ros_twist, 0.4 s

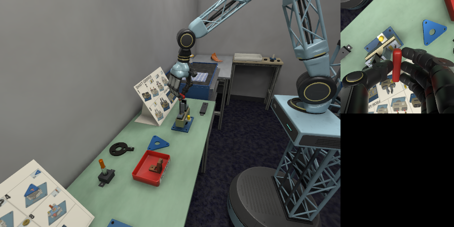R 700 32 1116, 9 0 -100, 73 68 7, 12, tips 0 -19 176, 30 16 177, 0 16 177, -30 16 178. Camera 573 858 1511, 19 -82 -53, -98 -20 -4

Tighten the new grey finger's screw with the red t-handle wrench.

twist: {linear: {x: 0.005, y: 0.004, z: 0.000}, angular: {x: 0.02, y: -0.02, z: -1.52}}
gripper: {position: 0.000}
thumb: {thumb_x: 0.000, thumb_y: 0.000, thumb_z: 0.000}
index: {index_x: 0.000, index_y: 0.000, index_z: 0.000}
middle: {middle_x: 0.000, middle_y: 0.000, middle_z: 0.000}
ring: {ring_x: 0.000, ring_y: 0.000, ring_z: 0.000}
